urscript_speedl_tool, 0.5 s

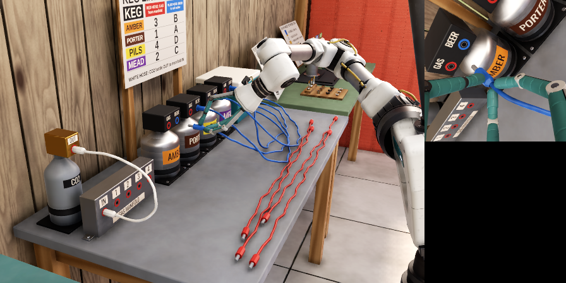R -15 467 1265, -72 66 23, 63 75 -20, 13, tips 0 -23 200, 7 1 195, -8 0 196. Base. Camera 643, 0 37 93, 100 0 0

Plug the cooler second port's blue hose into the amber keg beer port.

speedl(in_tool([0.003, -0.020, 0.019, 0.01, 0.10, 0.08]), a=5)
rq_move(238)
set_thumb([0.000, 0.000, 0.000])
set_index([0.000, 0.000, 0.000])
set_middle([0.000, 0.000, 0.000])
set_base([0.000, 0.000, 0.000])
